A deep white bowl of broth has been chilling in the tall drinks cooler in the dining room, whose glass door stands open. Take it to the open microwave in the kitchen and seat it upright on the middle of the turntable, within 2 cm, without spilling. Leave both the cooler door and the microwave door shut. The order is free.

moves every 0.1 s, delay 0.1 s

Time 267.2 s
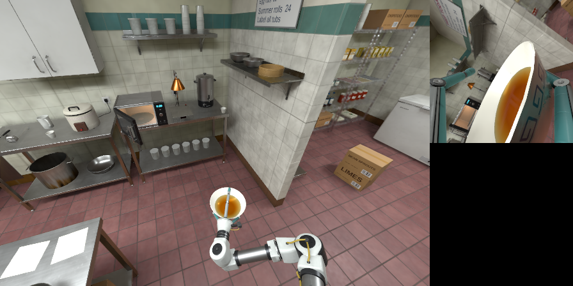C537 R519711393519504598499600496140t500424699i566538700m434538699e591685314 E500536

hold
Ri496496501
hold
Ri496497501
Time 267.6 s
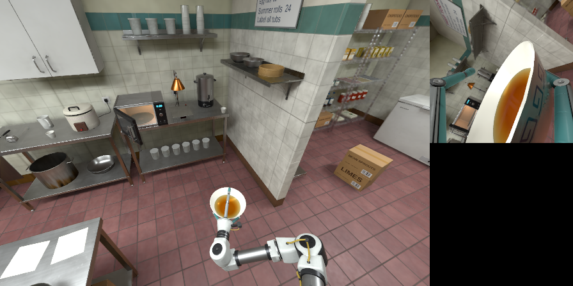C537 R519711393519504598499600496139t500424699i566537700m434538699e591685314 E500536

hold
hold
R499498499500500500500
Rm506496501 B501500500
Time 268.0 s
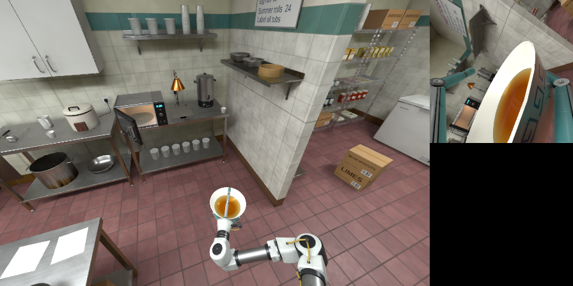C537 R519711393519504598499600496139t500424699i566537700m434538699e591685314 E500536

B503499501
B505499502
B506499503
R499498498i496497500 B507499503
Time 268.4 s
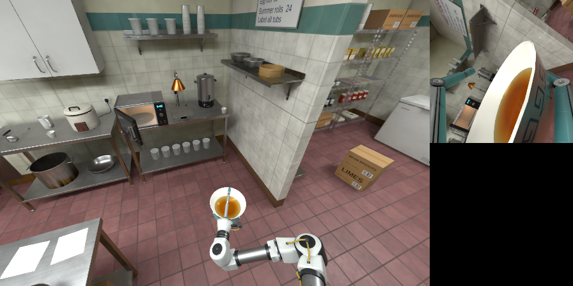C537 R519711393519504598499600496139t500424699i566538700m434538699e591685314 E500536

B508498503
B509498503
R499498499i495497501 B509498504
B510498504
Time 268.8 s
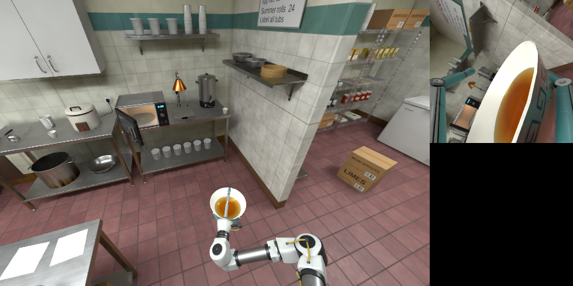C537 R519711393519504598499600496139t500424699i566538699m435538699e591685314 E500536

Ri495497502m505495502 B510498504
B510498504
Ri495496502 B510498504
B509498504
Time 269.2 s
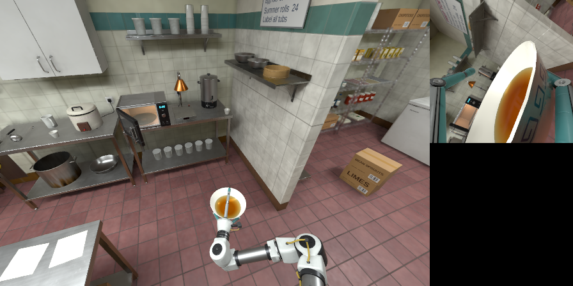C537 R519712393519504598499600496140t500424699i566539699m434538700e591685314 E500536

Ri495495501 B508498503
Rm505496501 B508499503
B507499502
B505499502
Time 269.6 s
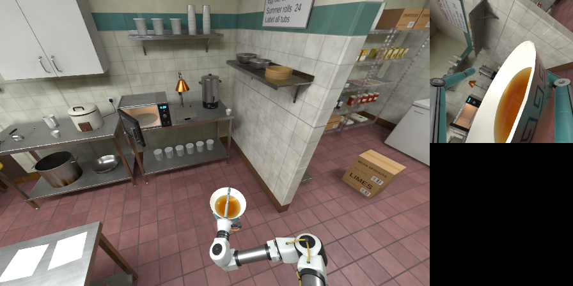C536 R518712393519504598499600496140t500424699i566538699m434538700e591685314 E500536

B503499502
hold
Rm505496500 B501500500
Ri495495501
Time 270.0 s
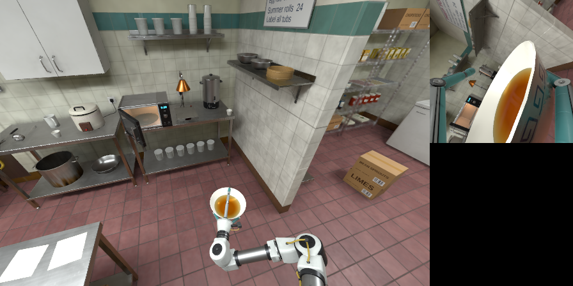C537 R518712393519504598499600496140t500424699i566538699m434538700e591685314 E500536

B503499501
Ri495496502m505496501 B504499502
Ri495496502 B506499502
B507499503
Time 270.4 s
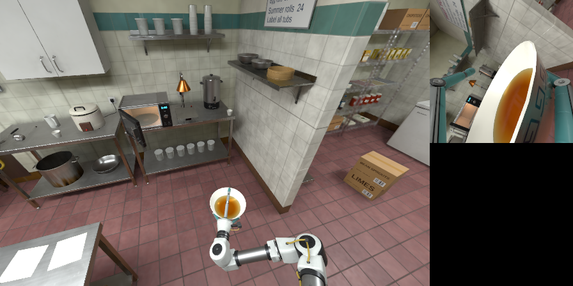C537 R519712393519504598499600496139t500424699i566538700m434538699e591685314 E500536

B508498503
B509498503
B509498504
B510498504
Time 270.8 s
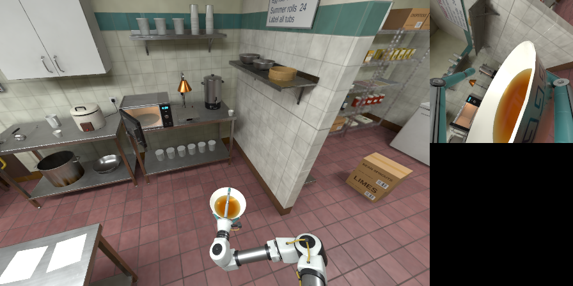C536 R519712393519504598499600496139t500424699i566538700m434538699e591685314 E500536

Rm505496502 B510498504
Ri495497501 B510498504
B510498504
B510498504
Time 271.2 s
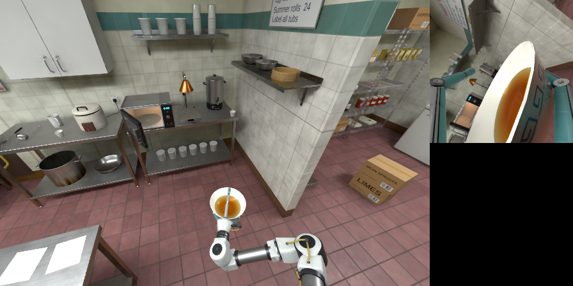C537 R519712393519504598499600496140t500424699i566538700m433538700e591685313 E500536

B509498503
B507499503
Ri495496500 B506499503
B505499502
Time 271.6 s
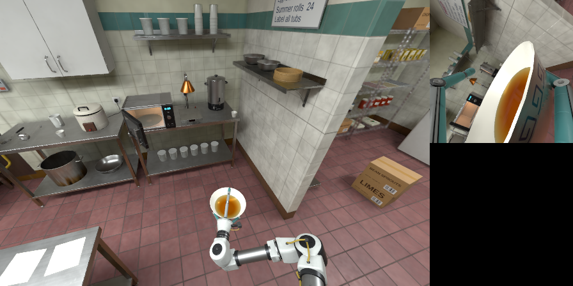C537 R518712393519504598499600496140t500424699i566538700m433538700e591685314 E500536

Rm507495501 B504499501
Ri496496501
hold
B501500501
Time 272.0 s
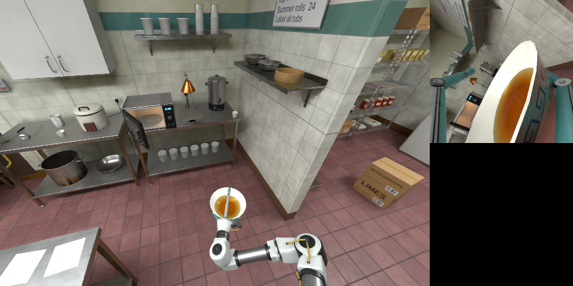C537 R519712393519504598499600496139t500424699i566538699m435538700e591685314 E500536

Rm505496501 B503499501
B504499502
Ri495497502 B505499502
Rm505497501 B507499503
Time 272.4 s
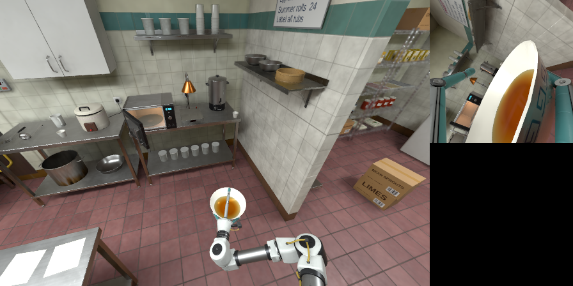C537 R519712393519504598499600496139t500424699i566538699m435538699e591685314 E500536

B508498503
B509498503
Rm504496501 B509498504
Ri494495501 B510498504
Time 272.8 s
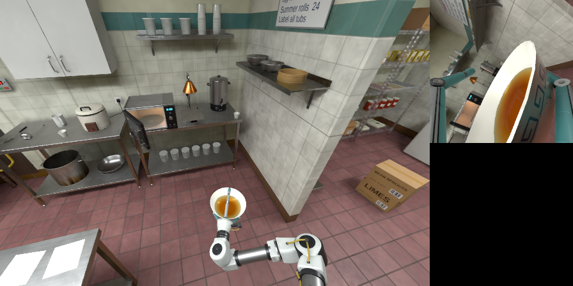C536 R519712393519504598499600496140t500424699i567539699m435538699e591685314 E500536

B510498504
B510498504
B510498504
B510498504
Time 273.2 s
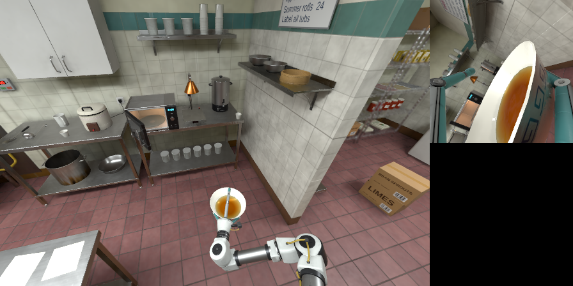C537 R519712393519504598499600496139t500424699i566538699m434538699e591685314 E500536

B509498503
B507499503
B506499503
B505499502
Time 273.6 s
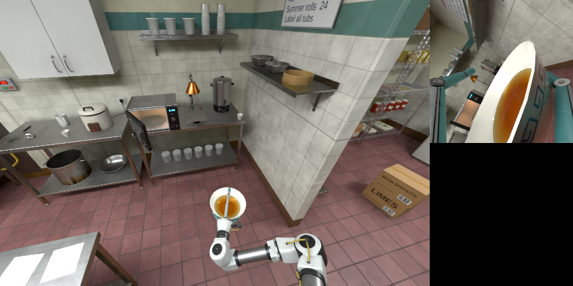C537 R518712393519504598499600496139t500424699i566538699m434538699e591685314 E500536

B504499501
hold
B501500501
Ri496496501 B501500501
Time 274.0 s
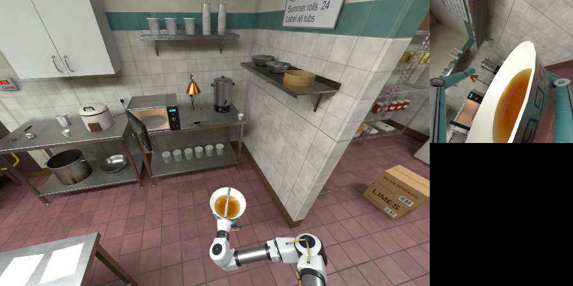C537 R518712393519504598499600496139t500424699i566538699m434538699e591685314 E500536

B503499501
B504499501
B505499502
B506499503
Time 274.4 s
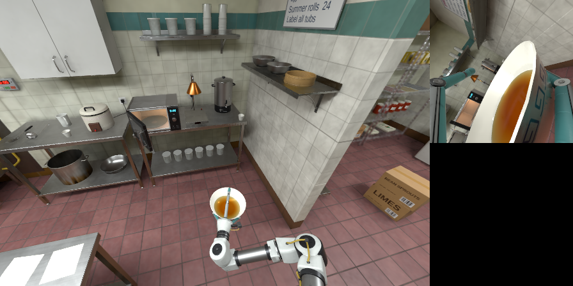C537 R519712393519504598499600496139t500424699i566538699m434538699e591685314 E500536

B508498503
B509498503
Ri496497502 B509498504
B510498504
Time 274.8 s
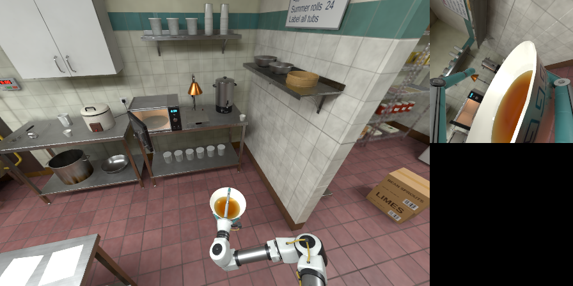C537 R519712393519504598499600496139t500424699i566538699m434538699e591685314 E500536

B510498504
B510498504
B510498504
B510498504
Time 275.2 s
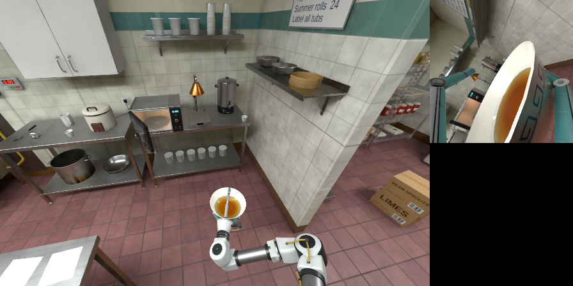C537 R519712393519504598499600496140t500424699i567538700m434538699e591685314 E500536

B509499503
Ri494496501 B508499503
B506499503
B505499502
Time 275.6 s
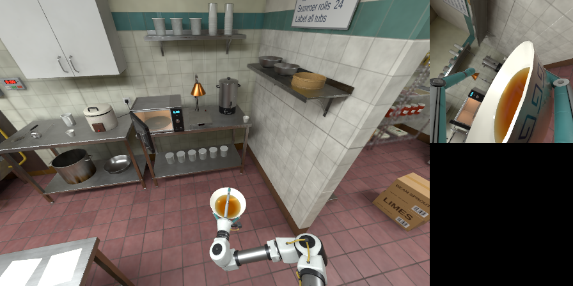C537 R519712393519504598499600496140t500424699i566538700m434538699e591685314 E500536

Ri495496500 B504499501
hold
Rm505496502
B501500501
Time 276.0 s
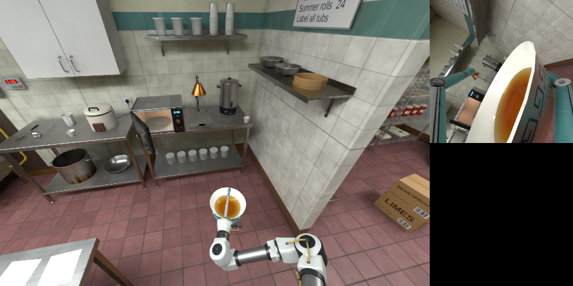C537 R519712393519504598499600496139t500424699i566538699m434538699e591685314 E500536

B503499501
B504499502
Rm506495501 B505499502
Ri495496502 B506499503
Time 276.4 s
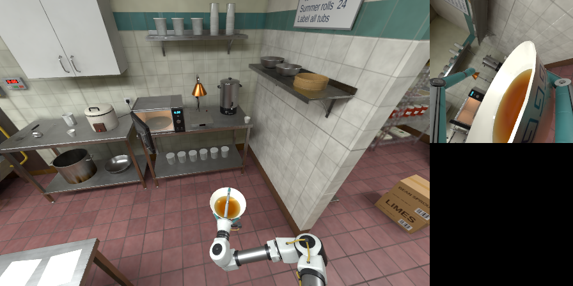C537 R519712393519504598499600496140t500424699i566538699m434538700e591685314 E500536

B508498503
B509498503
B509498503
B510498504
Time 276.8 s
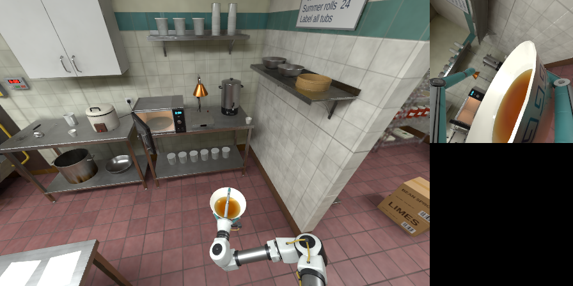C537 R519712393519504598499600496139t500424699i566538699m434538700e591685314 E500536

B510498504
B510498504
Rm505496500 B510498504
B510498504
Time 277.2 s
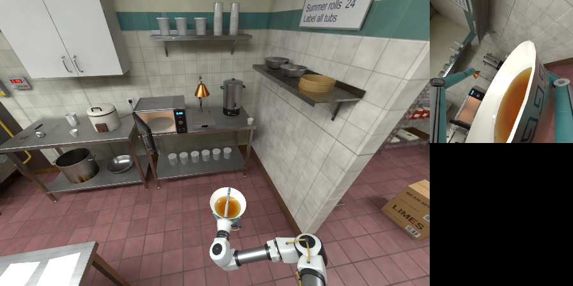C537 R519712393519504598499600496139t500424699i566538700m434538700e591685314 E500536

B509499504
B507499503
B506499502
B506498502
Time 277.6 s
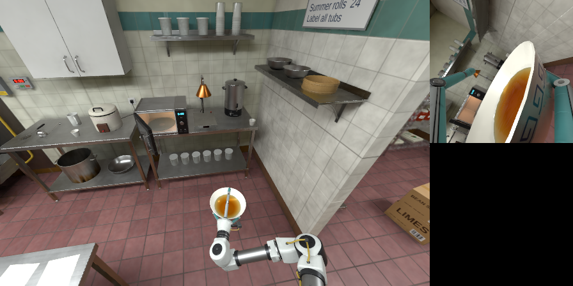C537 R519712393519504598499600496139t500424699i566538700m434538699e591685314 E500536

Ri495496501m505496502 B505499502
hold
hold
B501500501
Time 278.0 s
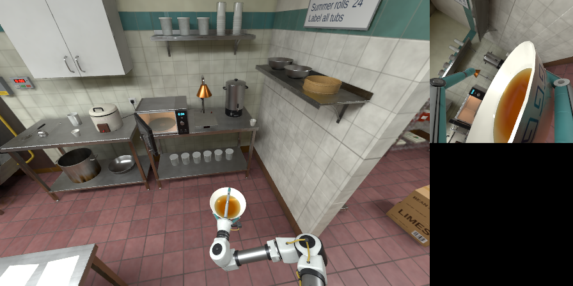C537 R518712393519504598499600496140t500424699i566538700m433538699e591685314 E500536

B502499501
Rm506496501 B504499501
B505499502
B506499503
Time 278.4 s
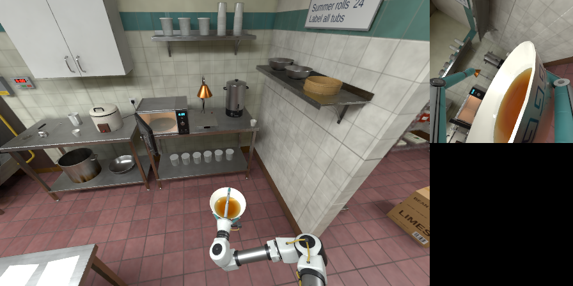C536 R519711393519504598499600496139t500424699i566538700m434538699e591685314 E500536

B507498503
B509498503
B510498503
B510498504
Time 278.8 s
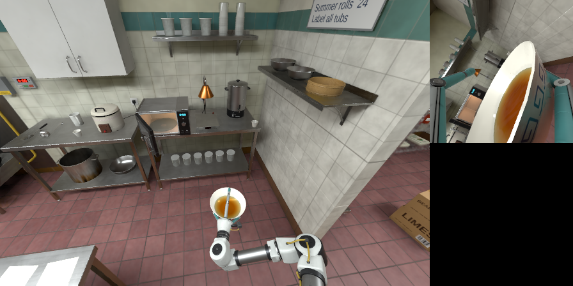C536 R519712393519504598499600496139t500424699i566538700m434538699e591685314 E500536

B510498504
Rm506495501 B510498504
B510498504
B509498504
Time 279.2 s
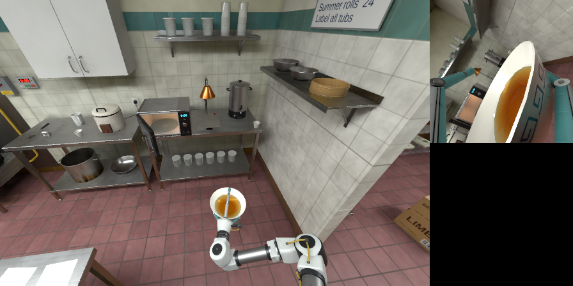C537 R519712393519504598499600496139t500424699i566538700m434538699e591685314 E500536

B509498504
B508499503
Ri496497500 B507499503
B505499502
